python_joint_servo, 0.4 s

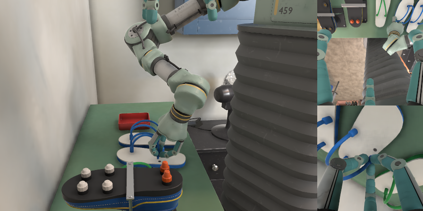R joints 58 34 -107 114 83 -120 80, 358 -235 836, 13 -42 -90, 62 75 -26, 7, tips 0 -12 146, 8 5 146, -10 7 146. L joints 110 1 -90 85 -107 113 -43, 446 -81 1242, 0 0 -100, 0 -100 0, 142, tips 0 82 147, 71 -41 147, -71 -41 147. Torso joints 507. Base. Camera 774 336 1257, -55 -76 -36, -81 59 0
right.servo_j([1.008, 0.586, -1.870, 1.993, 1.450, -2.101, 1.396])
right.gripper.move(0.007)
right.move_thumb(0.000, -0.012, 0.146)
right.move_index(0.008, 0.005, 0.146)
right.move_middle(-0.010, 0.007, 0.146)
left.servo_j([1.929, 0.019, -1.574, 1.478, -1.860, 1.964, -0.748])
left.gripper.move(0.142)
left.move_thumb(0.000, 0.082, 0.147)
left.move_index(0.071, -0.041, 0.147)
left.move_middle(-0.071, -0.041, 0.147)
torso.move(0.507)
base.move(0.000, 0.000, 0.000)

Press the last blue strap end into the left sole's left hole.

right.servo_j([0.989, 0.586, -1.861, 1.963, 1.449, -2.066, 1.345])
right.gripper.move(0.000)
right.move_thumb(0.000, 0.000, 0.140)
right.move_index(-0.007, -0.004, 0.136)
right.move_middle(0.006, -0.003, 0.136)
